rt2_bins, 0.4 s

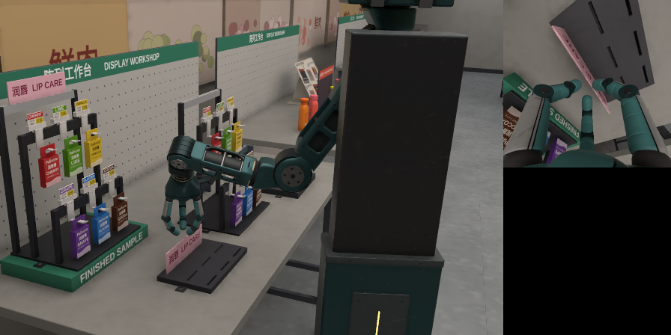R 151 455 98, 0 0 -100, -98 -18 0, 22, tips 0 -19 153, 16 9 153, -17 10 152. Base. Camera -1119 249 700, 95 2 -32, 3 -100 3

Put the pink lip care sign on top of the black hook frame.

0 128 128 111 128 128 130 228 128 131 128 125 126 128 130 127 128 128 128 128
